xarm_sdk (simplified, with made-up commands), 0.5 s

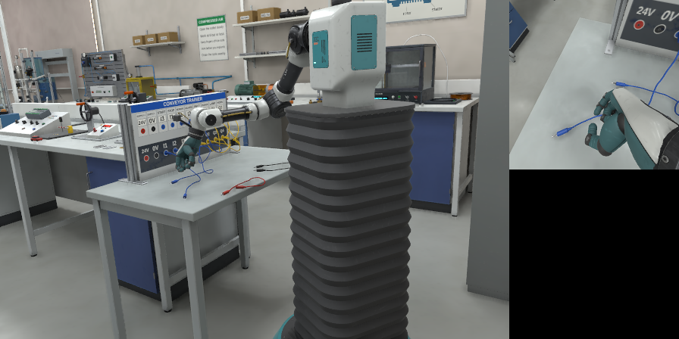R 414 -441 859, 19 58 -79, 40 -78 -47, 7, tips 17 31 107, 18 63 108, 7 43 74, -10 40 66, -21 39 59. Base. Camera 812 1139 1256, -39 -89 -25, -91 41 -6
arm.set_servo_cartesian([414.4, -441.1, 859.4, -149.2, -22.5, 14.3])
arm.set_gripper_position(66)
arm.move_thumb(17.0, 30.8, 106.5)
arm.move_index(17.8, 63.4, 107.5)
arm.move_middle(6.5, 43.3, 73.8)
arm.move_ring(-9.8, 40.0, 66.3)
arm.move_little(-21.4, 38.8, 59.5)
base.move(0.0, 0.0, 0.0)

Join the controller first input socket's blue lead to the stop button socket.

arm.set_servo_cartesian([421.7, -420.9, 852.4, -160.7, -27.1, 39.1])
arm.set_gripper_position(70)
arm.move_thumb(17.0, 30.9, 106.6)
arm.move_index(17.8, 63.2, 107.5)
arm.move_middle(5.7, 43.3, 73.8)
arm.move_ring(-9.9, 39.7, 65.6)
arm.move_little(-20.8, 39.1, 59.1)
base.move(0.0, 0.2, 0.0)
